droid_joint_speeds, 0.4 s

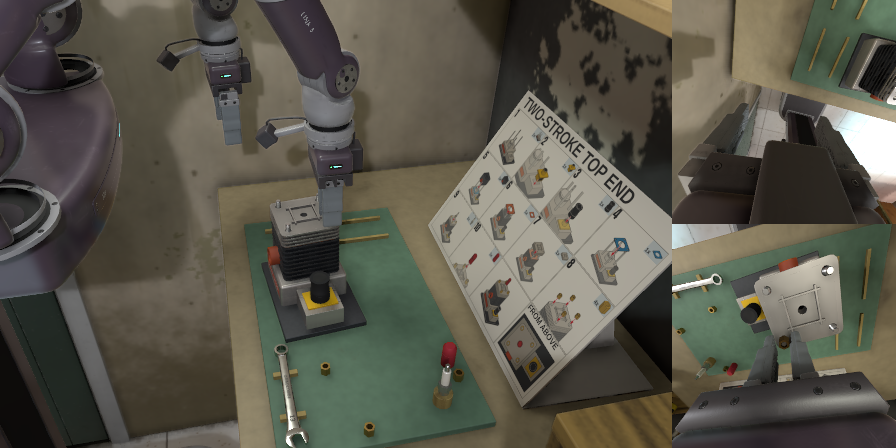R joints -30 38 32 79 0 31 31, 436 24 174, 1 0 -100, 2 100 0, 21. L joints 18 10 37 122 0 11 -12, 301 267 220, 0 0 -100, 9 -100 0, 94. Torso joints 860. Base. Camera 291 -697 677, 17 80 -58, 98 -21 0

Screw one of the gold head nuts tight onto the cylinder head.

[0.00, 0.01, -0.01, 0.00, 0.00, 0.00, -2.14, 0.78, 0.00, 0.00, 0.00, 0.00, 0.00, 0.00, 0.00, 0.00, 0.000, 0.000, 0.000, 0.000]
